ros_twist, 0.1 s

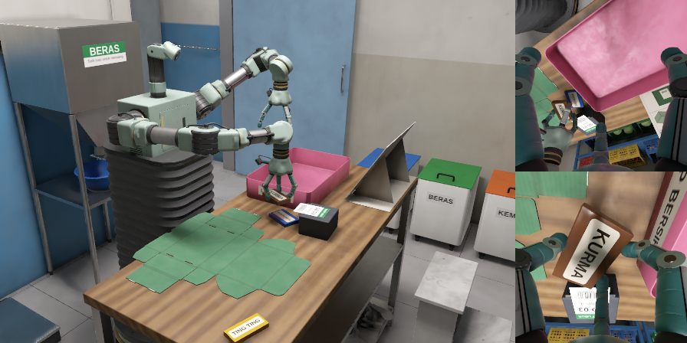R 560 54 953, -1 0 -100, 41 91 0, 64, tips 0 -52 147, 28 19 145, -29 19 146. L 419 293 1140, 0 0 -100, 0 100 0, 142, tips 0 82 147, 71 -41 147, -71 -41 147. Base. Camera 1298 -1277 1664, -49 78 -38, 85 53 1

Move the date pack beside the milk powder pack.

right_twist: {linear: {x: -0.001, y: 0.001, z: -0.004}, angular: {x: -0.06, y: 0.01, z: -0.02}}
right_gripper: {position: 0.049}
right_thumb: {thumb_x: 0.000, thumb_y: 0.000, thumb_z: 0.000}
right_index: {index_x: 0.000, index_y: 0.000, index_z: 0.000}
right_middle: {middle_x: 0.000, middle_y: 0.000, middle_z: 0.000}
left_twist: {linear: {x: 0.002, y: 0.005, z: -0.002}, angular: {x: 0.00, y: 0.00, z: 0.00}}
left_gripper: {position: 0.142}
left_thumb: {thumb_x: 0.000, thumb_y: 0.000, thumb_z: 0.000}
left_index: {index_x: 0.000, index_y: 0.000, index_z: 0.000}
left_middle: {middle_x: 0.000, middle_y: 0.000, middle_z: 0.000}
cmd_vel: {linear: {x: 0.000, y: 0.000}, angular: {z: 0.00}}
